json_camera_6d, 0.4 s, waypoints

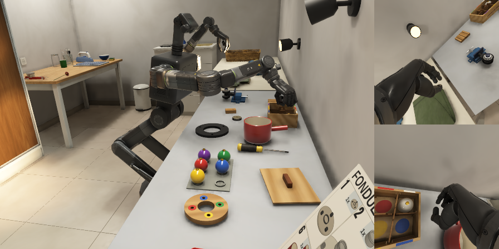R 461 -81 1331, 7 93 36, 73 20 -65, 1, tips 18 35 106, 18 59 108, 7 43 74, -10 40 66, -22 39 60. L 255 -528 2014, 6 93 35, -92 -9 39, 8, tips 15 -35 124, 24 -58 126, 6 -58 125, -10 -40 66, -21 -39 60. Base. Camera 1316, -5 -93 -35
{"right": {"position": [0.461, -0.081, 1.331], "rotation": [0.678, -0.310, 0.666, 0.731, 0.196, -0.653], "gripper": 0.001, "thumb": [0.018, 0.035, 0.106], "index": [0.018, 0.059, 0.108], "middle": [0.007, 0.043, 0.074], "ring": [-0.010, 0.040, 0.066], "little": [-0.022, 0.039, 0.060]}, "left": {"position": [0.255, -0.528, 2.014], "rotation": [-0.393, 0.346, -0.852, -0.918, -0.090, 0.387], "gripper": 0.008, "thumb": [0.015, -0.035, 0.124], "index": [0.024, -0.058, 0.126], "middle": [0.006, -0.058, 0.125], "ring": [-0.010, -0.040, 0.066], "little": [-0.021, -0.039, 0.060]}, "base": [0.000, 0.000, 0.000]}

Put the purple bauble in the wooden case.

{"right": {"position": [0.391, -0.049, 1.256], "rotation": [0.289, -0.355, 0.889, 0.956, 0.051, -0.290], "gripper": 0.001, "thumb": [0.018, 0.035, 0.106], "index": [0.019, 0.059, 0.108], "middle": [0.007, 0.043, 0.074], "ring": [-0.010, 0.040, 0.065], "little": [-0.021, 0.039, 0.059]}, "left": {"position": [0.255, -0.528, 2.014], "rotation": [-0.394, 0.345, -0.852, -0.917, -0.090, 0.387], "gripper": 0.008, "thumb": [0.015, -0.035, 0.124], "index": [0.024, -0.058, 0.126], "middle": [0.006, -0.058, 0.125], "ring": [-0.010, -0.040, 0.066], "little": [-0.021, -0.039, 0.060]}, "base": [0.000, 0.000, 0.000]}
